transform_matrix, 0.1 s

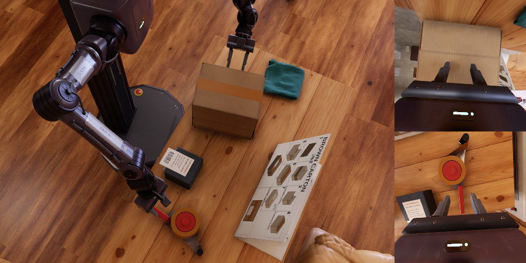R 362 -573 177, 25 -8 -97, -31 -95 0, 50. L 470 77 138, 3 -88 -48, 100 3 -1, 50. Base. Camera 593 -910 1624, -12 40 -91, 96 28 0
right matrix: 0.918 -0.309 0.248 0.362 -0.298 -0.951 -0.082 -0.573 0.261 0.001 -0.965 0.177; gripper: 0.050
left matrix: -0.022 0.999 0.026 0.470 0.476 0.034 -0.879 0.077 -0.879 -0.007 -0.476 0.138; gripper: 0.050
base: 0.000 0.000 0.000

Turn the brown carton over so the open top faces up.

right matrix: 0.919 -0.308 0.247 0.363 -0.297 -0.951 -0.081 -0.572 0.260 0.000 -0.966 0.196
left matrix: -0.023 0.999 0.026 0.470 0.476 0.034 -0.879 0.077 -0.879 -0.007 -0.477 0.138
